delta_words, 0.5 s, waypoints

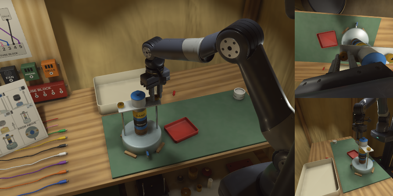R 1 700 850, 0 100 0, -82 0 -57, 25. Base. Camera 1761, -3 64 77, 100 5 0

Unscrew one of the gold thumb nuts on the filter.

R right 1 cw 36 open 15 B500500500
